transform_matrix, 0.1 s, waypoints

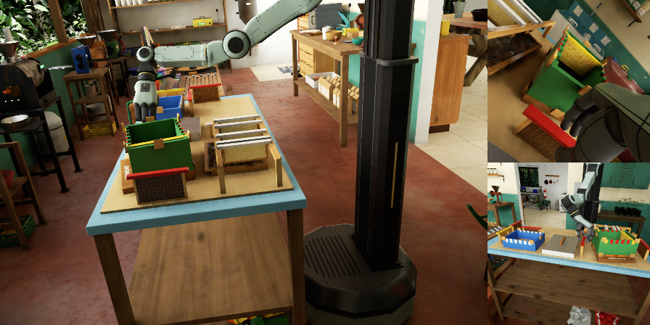R 771 5 965, 12 0 -99, 3 100 0, 27, tips 20 33 148, 30 79 150, 8 80 150, -13 48 80. Base. Camera 537 1425 1403, -6 -91 -40, -99 10 -8
matrix: -0.992 0.033 0.122 0.771 0.033 0.999 -0.002 0.005 -0.122 0.002 -0.993 0.965; gripper: 0.027; thumb: 0.020 0.033 0.148; index: 0.030 0.079 0.150; middle: 0.008 0.080 0.150; ring: -0.013 0.048 0.080
base: 0.000 0.000 0.000

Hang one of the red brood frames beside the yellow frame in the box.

matrix: -0.992 0.025 0.122 0.771 0.025 1.000 -0.001 0.006 -0.122 0.002 -0.992 0.966; gripper: 0.019; thumb: 0.020 0.036 0.148; index: 0.030 0.075 0.150; middle: 0.008 0.075 0.150; ring: -0.014 0.048 0.080
base: 0.001 0.000 0.001
